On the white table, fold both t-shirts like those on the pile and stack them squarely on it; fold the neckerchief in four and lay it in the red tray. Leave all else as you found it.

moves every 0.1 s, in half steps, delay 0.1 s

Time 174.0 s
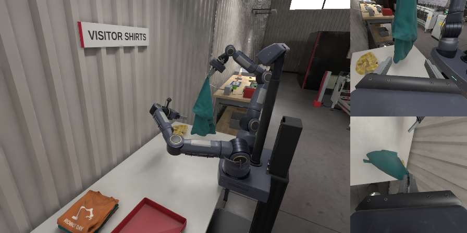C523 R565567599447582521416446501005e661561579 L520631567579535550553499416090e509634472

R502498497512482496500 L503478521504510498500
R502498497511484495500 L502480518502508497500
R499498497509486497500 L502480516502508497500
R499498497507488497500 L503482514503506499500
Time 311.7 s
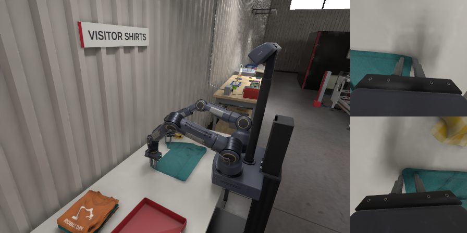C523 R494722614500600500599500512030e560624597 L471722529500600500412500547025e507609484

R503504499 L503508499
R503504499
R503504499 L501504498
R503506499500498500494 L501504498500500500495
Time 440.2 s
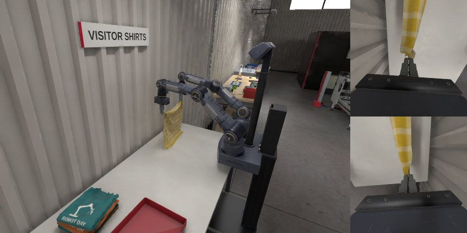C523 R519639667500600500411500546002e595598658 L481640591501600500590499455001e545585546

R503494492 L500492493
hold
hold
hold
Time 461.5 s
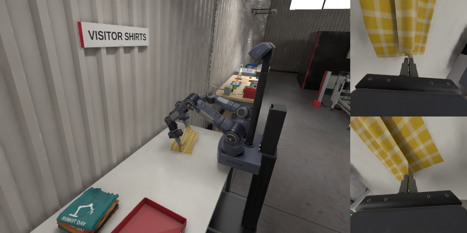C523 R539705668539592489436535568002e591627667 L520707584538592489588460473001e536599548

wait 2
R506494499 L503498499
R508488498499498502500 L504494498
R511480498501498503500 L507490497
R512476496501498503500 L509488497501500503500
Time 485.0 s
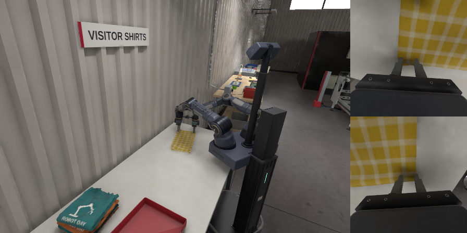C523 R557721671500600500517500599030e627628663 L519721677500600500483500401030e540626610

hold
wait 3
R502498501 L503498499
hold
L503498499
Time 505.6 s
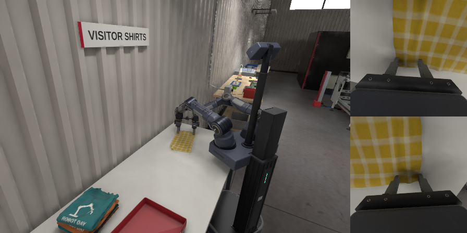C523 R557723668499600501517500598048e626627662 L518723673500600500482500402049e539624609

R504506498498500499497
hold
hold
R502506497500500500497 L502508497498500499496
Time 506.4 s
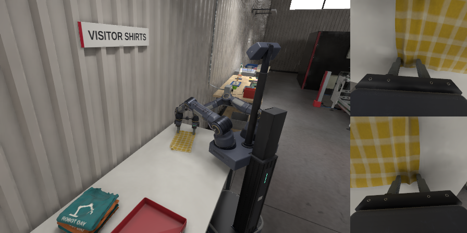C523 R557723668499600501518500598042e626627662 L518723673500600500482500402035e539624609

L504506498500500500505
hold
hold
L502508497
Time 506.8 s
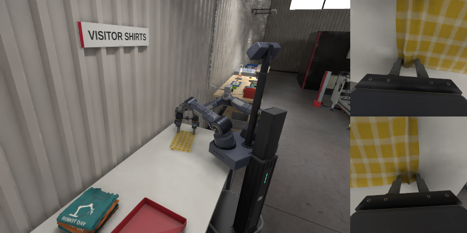C523 R557723668499600500518500598040e626627662 L518723673500600500482500402039e539624609

hold
R504506498500500500497 L502506497498500499497
hold
L502506497500500500500
hold
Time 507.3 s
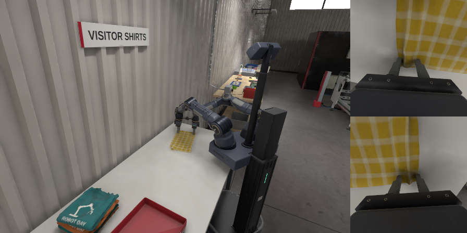C523 R557723668499600501518500598040e626627662 L518723673500600500482500402039e539624609

L502508497
hold
L502506497
hold
hold
hold
hold
hold
hold
L502508497
hold
L502506497
hold
hold
hold
hold
hold
hold
L502508497
hold
L502506497
hold
hold
hold
hold
hold
hold
L502508497
hold
L502506497
hold
hold
hold
hold
hold
L502508497
hold
L502506497
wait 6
L502508497
hold
R504506498498500499496 L502506497500500500495
hold
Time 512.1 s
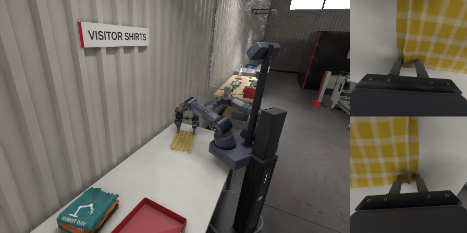C523 R557723668499600500518500598037e626627662 L518723673500600500482500402037e539624609

R504508498500500500496
hold
R504506498
R504506498498500499497 L502508497
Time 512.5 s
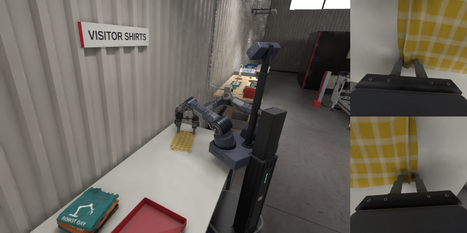C523 R557723668499600501518500598033e626627662 L518723673500600500482500402032e539624609

hold
hold
R502506497501500498497 L502506497498500499496
hold
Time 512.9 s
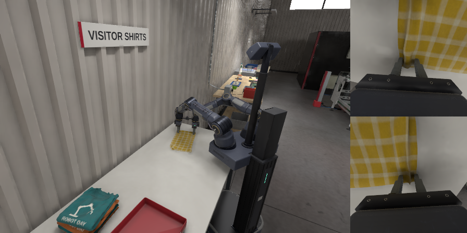C523 R557723668499600501518499598028e626627661 L518723673500600500482500402032e539625609

L502506497500500500500
hold
hold
L502508497
R504506498498500499497 L502508497500500500496
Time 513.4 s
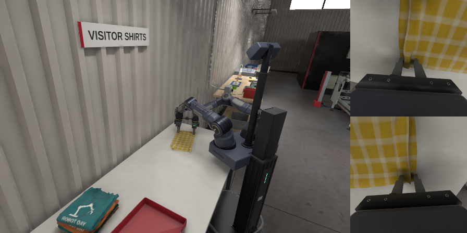C523 R557723668499600501518499598027e626627661 L518723673500600500482500402028e539624609

hold
L502506497
R504506498500500500500
hold
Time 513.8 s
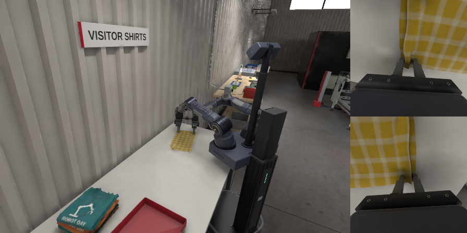C523 R557723668500600501518500598025e626627661 L518723673500600500482500402025e539624609

hold
R504506498500500500493 L502506497498500499493
R503506499
R504506501498500499492 L504506498500500500490
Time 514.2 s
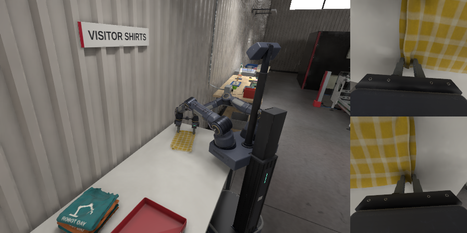C523 R557723668499600501518499598018e626627661 L518723673500600500483500402025e539625609

R504506501 L503506499500500500490
R504506501500500500495 L503506499500500500492
R504506501500500500495 L503506499500500500492
L503506499500500500494
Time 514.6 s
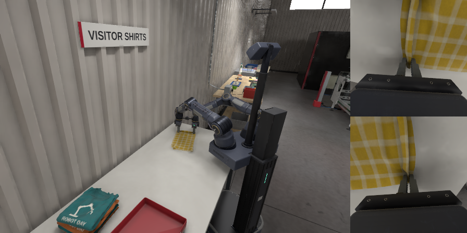C523 R557723668499600500518500598004e626627662 L518723674500600500483500402012e539625609

R506504502 L503506499500500500494
L502506497500500500494
R504506501
hold
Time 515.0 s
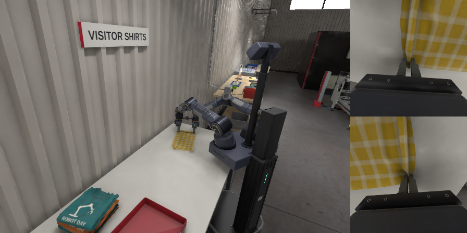C523 R557723668499600500518500598004e626627662 L518723674500600500483500402011e539625609

hold
R504500501 L504500498
R506494499 L504494498
R504486498499498497500 L502486497
R502478497 L501476496497500501500
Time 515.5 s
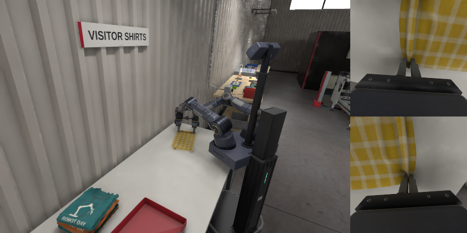C523 R557722668500600500517500599004e626626662 L519722674500600500483500402011e539624609

R501474496498500499500 L501474496
R502474494 L501474496497500501500
R502474494497500501500 L502474494497500501500
R501476491494500501500 L500476493496500502500
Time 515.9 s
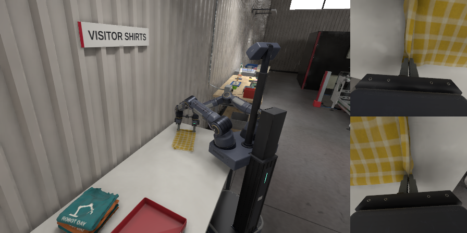C523 R557717667500600499517501599004e627623661 L518717673500600498483498402002e539620608

R503478492 L501476491494500501500
R500478493497500501500 L501476491
R500480493497500501500 L500480493497500501500
R500486493497500501500 L500486493
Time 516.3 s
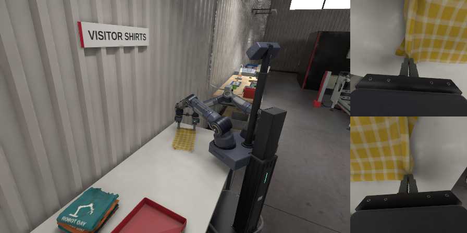C523 R557712666500600496517504598004e628621662 L518712672499600495483495402002e540618608

L501492496
hold
R503498499
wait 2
R503502499 L503502499
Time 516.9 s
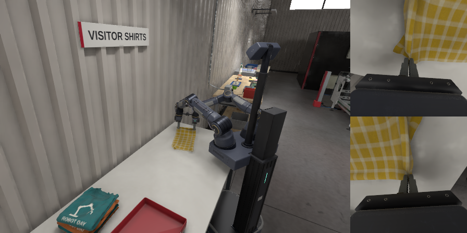C523 R557712666500600495517505598004e628621662 L518711671499600494483494402002e540617607

R502508501 L503506502
R501512506503500499500 L501512506503500499500
R500516507 L503516507504502501500
R500516507504500501500 L503518507504500501500
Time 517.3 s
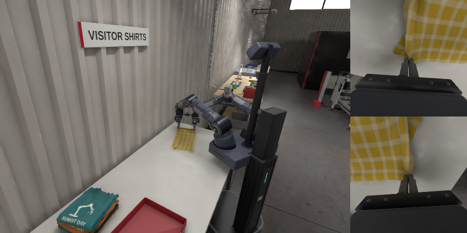C523 R556714667500600496517504598004e627622661 L518714672499600496482496402002e540619608

R503516507 L503518507504500501500
R503518507 L501518506504500498500
R503518507503500499500 L501518506503500499500
R501518506 L501518506503500499500
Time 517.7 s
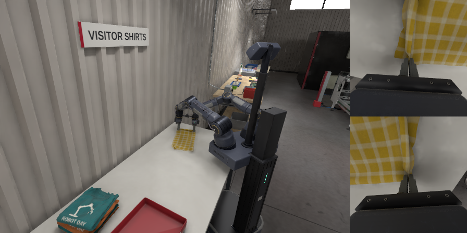C523 R557718668500600498517502599004e627624661 L518718674500600498482498402002e539622609

R501516506 L503516507
R502514504502500501500 L502514504
R503510502 L503510502502500501500
L502504501
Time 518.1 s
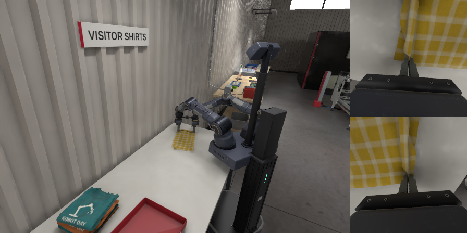C523 R557721669500600499517501599004e626626661 L518721675500600499482499402003e540625610

R502500501 L501502498
hold
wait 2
L503496499
L502490501
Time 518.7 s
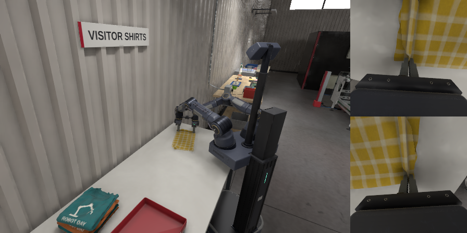C523 R557722670500600499517501599004e626627661 L518721675500600500482500402003e540625610

L502486504501500498500
L502484504501500498517
L503486502
L503488502500498500537
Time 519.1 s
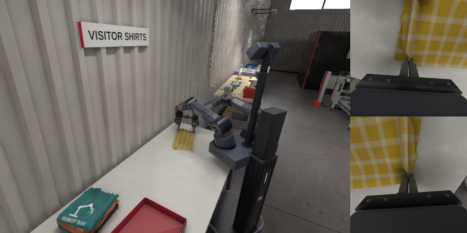C523 R556722670500600499517501599004e626626661 L518719676501600500482500402002e540624610

L503490502
L504492501500500500540
L504494501500500500540
L504494501500500500527
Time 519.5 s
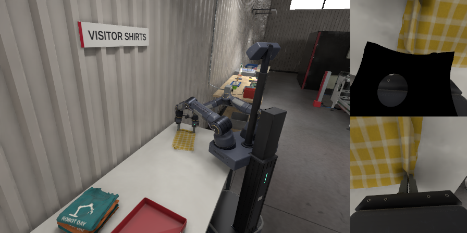C523 R557722670500600499517501599004e626626661 L519718677501600500483500401035e540624610

hold
hold
L503498499
hold
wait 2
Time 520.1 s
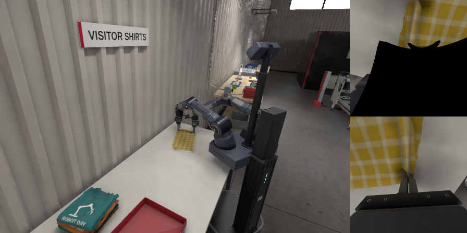C523 R557722670500600499517501599004e626626661 L519717677501600500483500401055e541624610

L505496496499500502500
L510496492
L512496489
L513496487
L513496487
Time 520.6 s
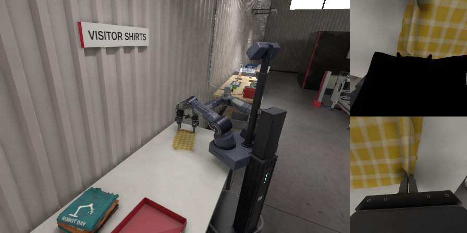C523 R557722670500600499517501599004e626626661 L521717676500600499483499401055e541621609

L512498489
L511500488
L508502488
L506506487
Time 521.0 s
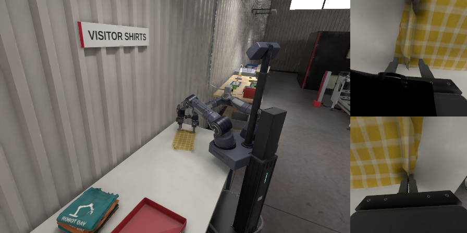C523 R557722670500600499517501599004e626626661 L523717674500600499483499401055e540618608

L506508484499500502500
L503508485
L503508485500500500492
L500508486
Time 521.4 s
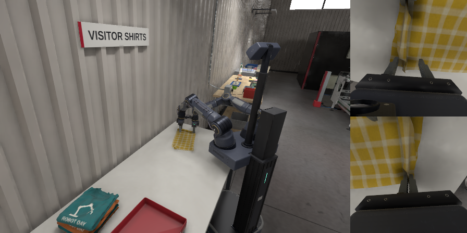C523 R557722670500600499517501599004e626626661 L523719671499600499483499402055e540617607

L502508487
L501506488
L501504488500500500491
L499504490
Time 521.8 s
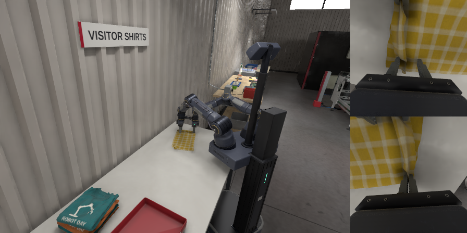C523 R557722670500600499517501599004e626626661 L523721669500600499483499401040e539616607

L500502493
L501502496
hold
hold
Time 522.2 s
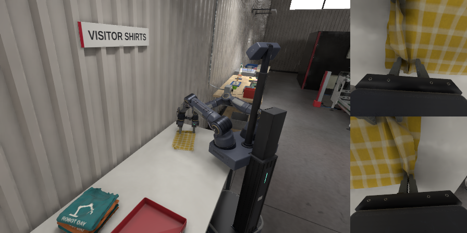C523 R557722670500600499517501599004e626626661 L523722668500600499483499401038e538617606

L501498498
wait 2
L501500498
L501502498
hold
L501502498
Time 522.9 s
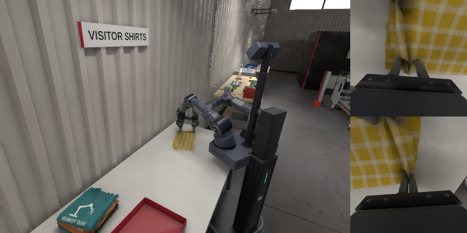C523 R557722670500600499517501599004e626626661 L523722668500600499483499401038e538617606

hold
L503502499
L503500499500500500506
L503500502
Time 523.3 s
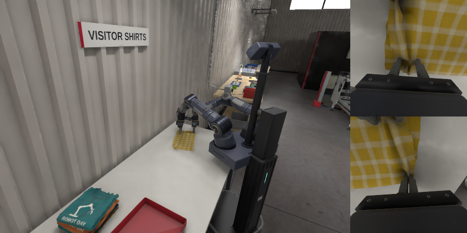C523 R557722670500600499517501599004e626626661 L523723668500600499483499401038e538617607

L502498504500500500512
L504498505
L504498505502500501507
L503498507
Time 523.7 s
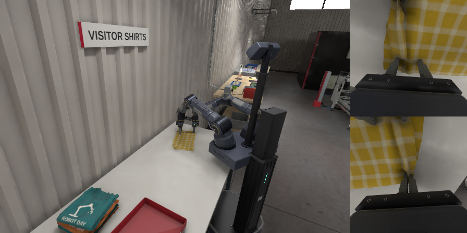C523 R557722670500600499517501599004e626626661 L523723669500600499483499401056e539618607

L503500507500500500506
L504502505
L504502505500500500506
L504502505
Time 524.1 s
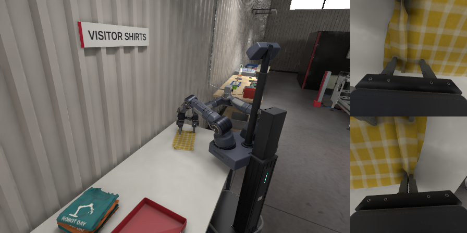C523 R557722670500600499517501599004e626626661 L523723670500600499483499401068e539619608

L503502507500500500507
L503502507
L504500505499500502506
L504500505
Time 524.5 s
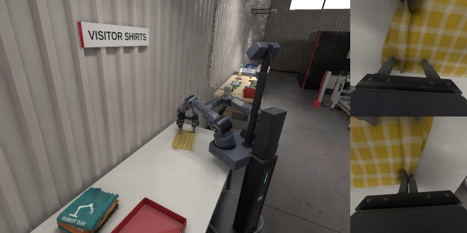C523 R557722670500600499517501599004e626627661 L523723672500600500483500401081e540621609

L504502505500500500506
L504502505
L502500504
hold
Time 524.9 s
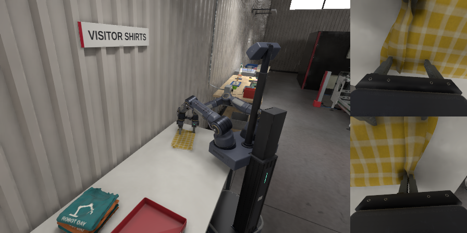C523 R557722670500600499517501599004e626627661 L524723673500600500483500401087e541622609

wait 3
L503502499
hold
L501502498500500500500
hold
L502502497
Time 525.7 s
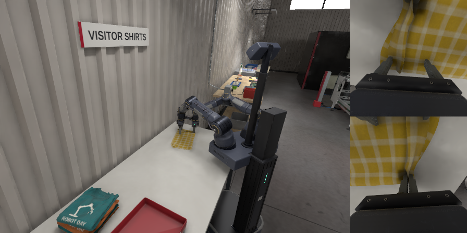C523 R557722670500600499517501599004e626627661 L524723674500600500483500401087e541622609

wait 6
L501504498502500501500
hold
L502502497
hold
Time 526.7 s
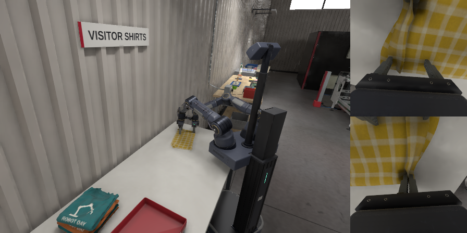C523 R557722670500600499517501599004e626627661 L524723674499600501483500401087e541621609

L503502499501500498506
L502504501
L502502504500500500511
L504502505
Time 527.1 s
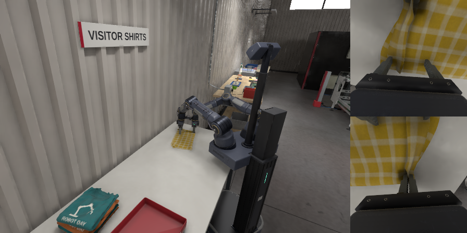C523 R557721670500600499517501599004e626627661 L524723674500600500483500402098e541622610

L504504505500500500506
L504502505
L502502504501500498506
L502504504
